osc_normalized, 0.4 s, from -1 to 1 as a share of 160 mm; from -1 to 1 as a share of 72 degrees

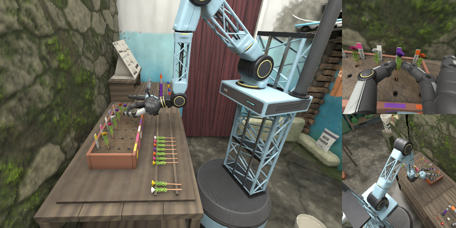R 743 -95 152, 91 -27 -30, -27 -96 7, 10, tips 0 -18 176, 30 116 164, 0 15 178, -30 117 164. Camera 812 753 553, -31 -84 -44, -94 33 4

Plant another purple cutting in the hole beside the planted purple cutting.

[-0.006, -0.002, -0.146, 0.000, 0.000, 0.000, 0.92, 0.000, 0.000, 0.000, 0.000, 0.000, 0.000, 0.000, 0.000, 0.000, 0.000, 0.000, 0.000]
